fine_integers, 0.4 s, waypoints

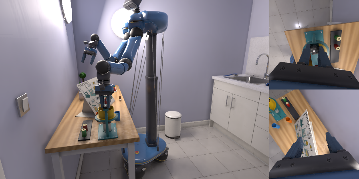R 509 214 422, 35 34 -87, 89 -43 18, 70. L 377 737 207, 0 0 -100, 95 -30 0, 26. Base. Camera 368 1617 526, -18 -95 -25, -98 19 -2
50890,21396,42206,-24591,-16263,-7543,7006,37671,73738,20748,25353,18533,42,2638,0,0,0

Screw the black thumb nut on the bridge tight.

50878,21370,42201,-24492,-16297,-7457,7005,37680,73736,20759,25353,18534,37,3938,6,-11,-4
